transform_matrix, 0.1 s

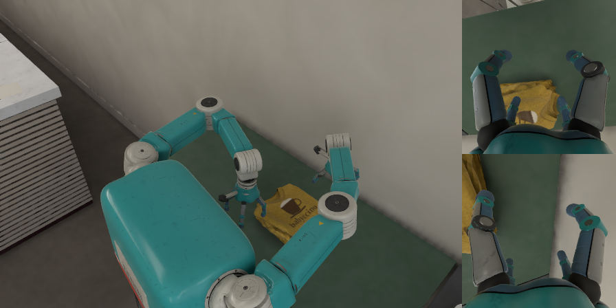R 639 -11 956, 32 7 -95, 75 -62 21, 126, tips 0 -83 118, 60 0 123, 0 59 123, -82 0 118. L 292 72 941, -4 -2 -100, -68 73 2, 106, tips 0 60 123, 60 0 123, 0 -59 123, -59 0 123. Base. Camera -209 -581 1929, 42 61 -67, 82 -57 -1
right matrix: 0.576 0.753 0.319 0.639 0.777 -0.625 0.072 -0.011 0.253 0.207 -0.945 0.956; gripper: 0.126; thumb: 0.000 -0.083 0.118; index: 0.060 0.000 0.123; middle: 0.000 0.059 0.123; ring: -0.082 0.000 0.118
left matrix: -0.727 -0.685 -0.044 0.292 -0.685 0.729 -0.017 0.072 0.044 0.017 -0.999 0.941; gripper: 0.106; thumb: 0.000 0.060 0.123; index: 0.060 0.000 0.123; middle: 0.000 -0.059 0.123; ring: -0.059 0.000 0.123
base: 0.000 0.000 0.000

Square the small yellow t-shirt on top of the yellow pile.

right matrix: 0.579 0.754 0.310 0.637 0.777 -0.625 0.071 -0.016 0.247 0.200 -0.948 0.961; thumb: 0.000 -0.082 0.119; ring: -0.083 0.000 0.118
left matrix: -0.736 -0.675 -0.044 0.296 -0.675 0.737 -0.016 0.080 0.044 0.018 -0.999 0.946; middle: 0.000 -0.060 0.123; ring: -0.060 0.000 0.123
